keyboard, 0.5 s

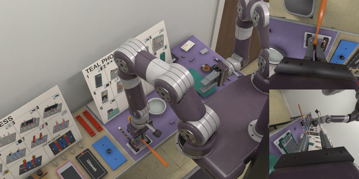R 238 1266 928, -77 1 -64, -1 -100 0, 40. L -32 1363 745, -1 100 0, -77 0 -63, 12. Base. Camera 1401, -3 81 59, 100 4 0

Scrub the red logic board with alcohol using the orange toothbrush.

L> d6 w2 x12
